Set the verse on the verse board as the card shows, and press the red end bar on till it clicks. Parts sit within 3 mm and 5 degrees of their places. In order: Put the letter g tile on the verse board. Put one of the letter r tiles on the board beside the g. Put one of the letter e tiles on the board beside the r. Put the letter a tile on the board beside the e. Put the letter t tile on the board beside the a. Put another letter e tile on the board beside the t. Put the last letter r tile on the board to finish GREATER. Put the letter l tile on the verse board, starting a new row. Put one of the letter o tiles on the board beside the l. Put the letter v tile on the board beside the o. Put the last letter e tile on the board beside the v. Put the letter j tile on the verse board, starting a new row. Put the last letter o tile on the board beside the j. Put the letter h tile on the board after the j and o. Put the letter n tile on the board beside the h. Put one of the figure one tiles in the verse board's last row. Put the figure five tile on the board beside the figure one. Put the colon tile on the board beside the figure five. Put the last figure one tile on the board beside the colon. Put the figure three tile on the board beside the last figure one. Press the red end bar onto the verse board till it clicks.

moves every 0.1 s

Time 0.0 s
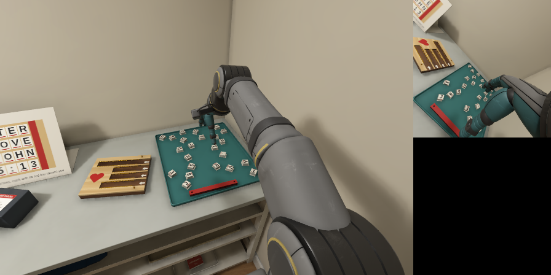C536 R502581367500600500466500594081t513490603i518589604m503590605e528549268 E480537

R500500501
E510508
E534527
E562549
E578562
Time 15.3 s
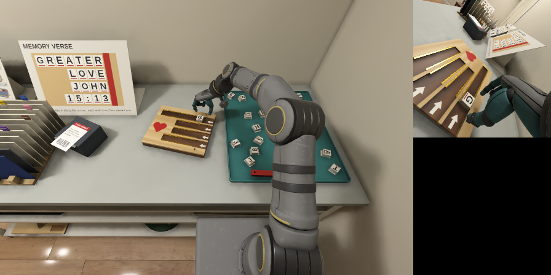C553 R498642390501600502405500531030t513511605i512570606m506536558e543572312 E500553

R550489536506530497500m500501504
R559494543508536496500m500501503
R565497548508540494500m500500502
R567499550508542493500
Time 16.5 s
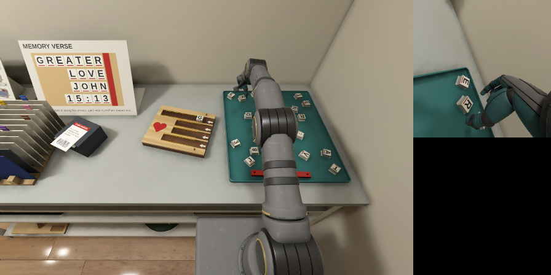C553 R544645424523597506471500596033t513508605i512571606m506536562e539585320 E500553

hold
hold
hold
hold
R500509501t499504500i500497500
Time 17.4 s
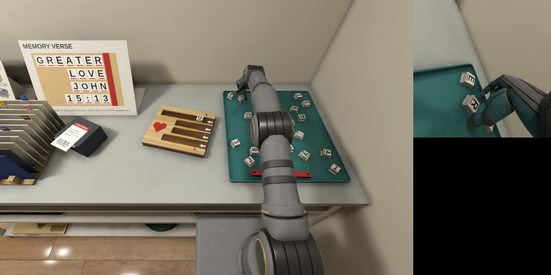C553 R544652426523597507472500596027t513513605i512567606m506536562e539590321 E500553

R501512500t500504500i500494500
Rt500504500i500494500
R500503500t500504500i500493500
Rt500504500i500493500
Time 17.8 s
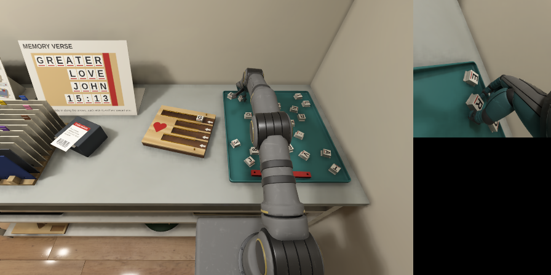C553 R544654426523597507473500596020t513516605i512560606m506536562e539591322 E500553

Rt500505500i500493500
Rt500505500i500493500
R501497500t500505500i501493500
R501489500t500503499i501495498
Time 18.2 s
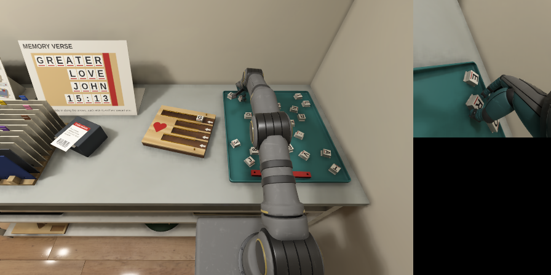C553 R544654426523597506472500596014t513519605i513555607m506536562e539591322 E500553

R500481499500499499500t501508498i502491497m500500499
R496474495500496500500t501513496i502487495m500500497
R491472489500492501500t501514496
R482473478499485502500t501514496i502487496m500500497
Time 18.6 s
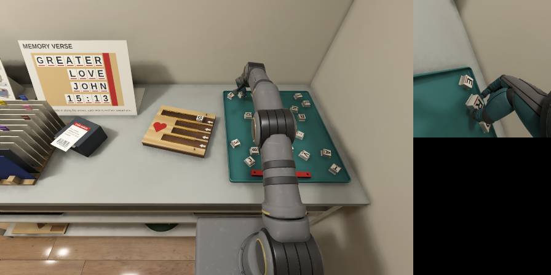C553 R542647424523597508468500595012t513520604i513553605m506537559e539587320 E500553

R473475467499478503500t501514497m500500497
R462479455498470504500
R454482447497463505500t501513497m500500497e517458471
R449488442496459505500e518467473
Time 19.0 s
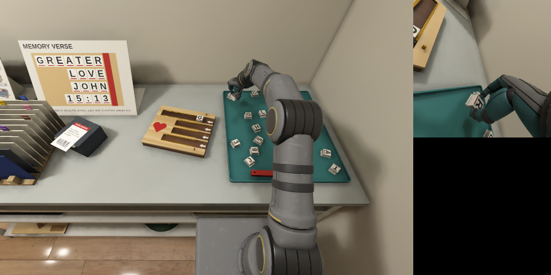C553 R531641411516598512440500580012t513520604i514553606m506537556e543573312 E500553

R447493440495457505500
R448497441494458504500m500500498
R451498444494460504500
R457501453495466503500
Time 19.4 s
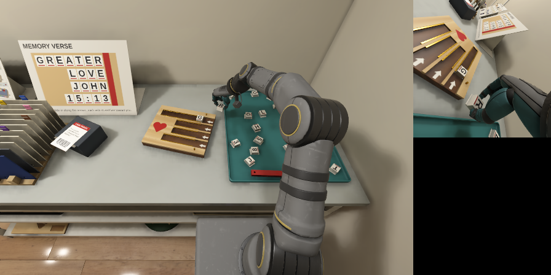C553 R514639393507599512412501547012t513520604i514553606m506537554e547566306 E500553

R465505462495472503500m500501499
R475509475496480502500
R483511485497487501500
R490510494
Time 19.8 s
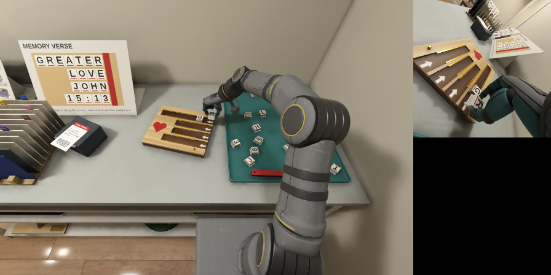C553 R506642385503600509404500526013t513520604i514553606m506538553e548566306 E500553

hold
R498503500
hold
Rt502514497i501487496m500500499
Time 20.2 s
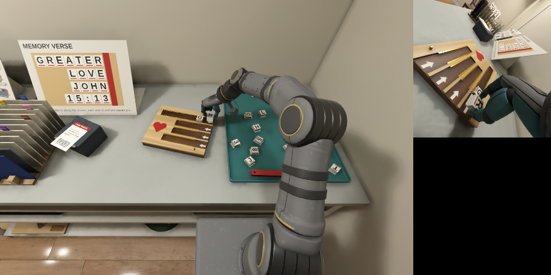C553 R505643385503600509403500525013t513520604i514553606m506538553e548567307 E500553

hold
hold
R501506501500501501500
R500512502
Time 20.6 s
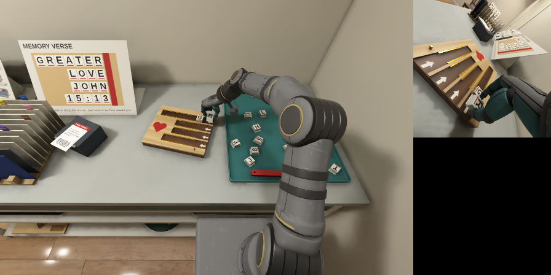C553 R505644385502600509403500525013t513521605i513554606m506538552e548567307 E500553

R500515502
R500513502
R501508503
R502504504501501500500
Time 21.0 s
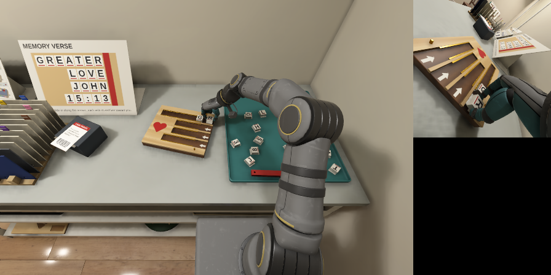C553 R505648386502600509403500526013t513521605i513554606m506538552e548569309 E500553

R501503502506501498500
R500503499511500497500
R498504497513500497500
R496504497512500497500
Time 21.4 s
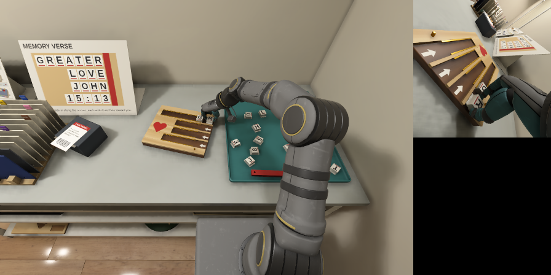C553 R504649386504598519403499526013t514521605i513554606m506538552e549567307 E500553

R492503499
R488501501
R485500502
R483500504
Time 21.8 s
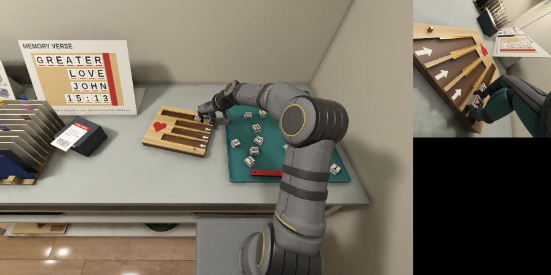C553 R502650386506597523404500526013t514521605i513554606m506538552e548567306 E500553

R482500504
R482500504
R484499504
R487499503
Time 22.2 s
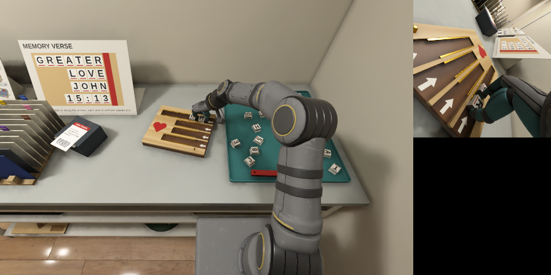C553 R495650388506597523404500526013t513521605i513554606m506538552e545568308 E500553

hold
hold
hold
hold
hold
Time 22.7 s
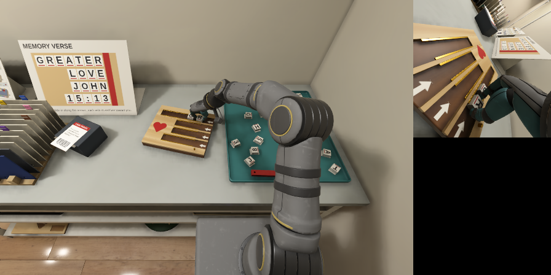C553 R494650388506597523404500526013t513521605i513554606m506538552e544568308 E500553

hold
hold
R501499500
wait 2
Rt500507498i501493498
Rt500499500i500499500
Ri500501500
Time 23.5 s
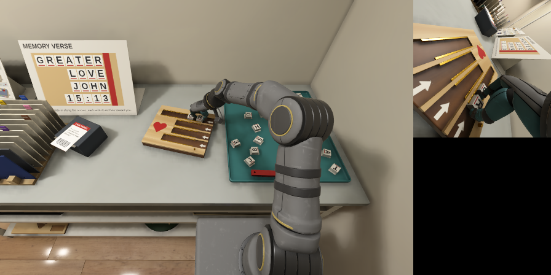C553 R494650388506597523404500526014t513519605i513554606m506538552e544568308 E500553

R501497500t500499500i500502500
R501491500t500498500i500502500
R501483500t500497500i500503500
R504476499500504500500t500492500i500509500m500499504
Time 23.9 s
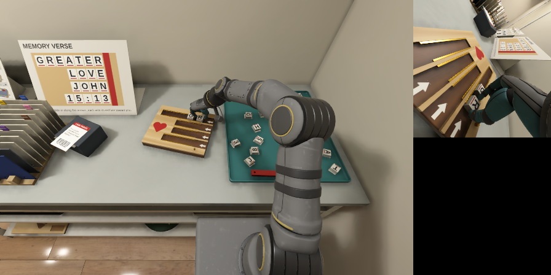C553 R494647388506597523404500526018t513517605i512557606m506538552e544567308 E500553

R510473497499509500500t500488500i500514500m500499505
R520476494497518499500t500491500
R530481491496526498500t500495500m500500505
R540487488495536497500m499500505
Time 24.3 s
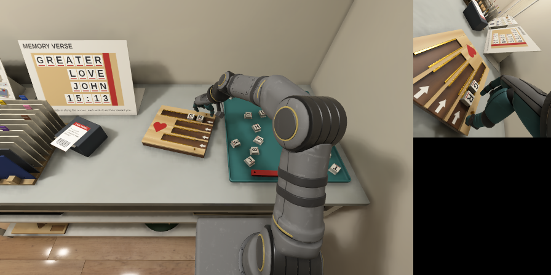C553 R500640386511598519410502545033t513507605i512570606m506536558e542562302 E500553

R547491486494543496500
R553494484494548496500m500500503
R555496483495549496500
R557496482496550496500m500500501
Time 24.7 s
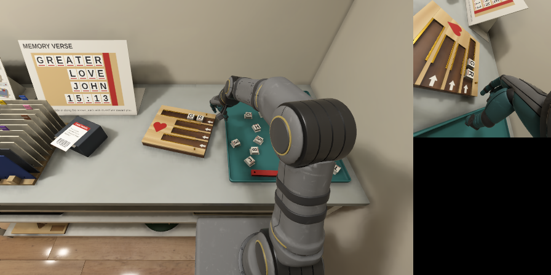C553 R517638380521598504443509582034t513507605i512570606m505536562e537554291 E500553

R557497481497551495500
R558497480498551495500
R558498480499551494500
R558499479500551494500
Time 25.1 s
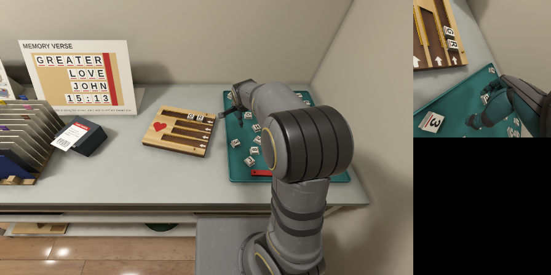C553 R534638373523597489494513599034t513507605i512570606m505536562e531552284 E500553

R559499478501551494500
R559500478502551494500
R559500477503551494500e484504503
R559501476504551494500
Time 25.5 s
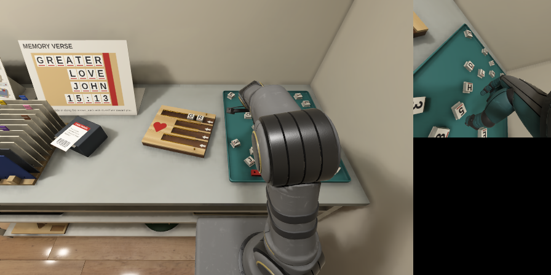C553 R552638366519596479548510587034t513507605i512570606m505536562e528552283 E500553

R559502476504550494500
R558503476505549495500
R555505477505546495500
R547510480505540496500
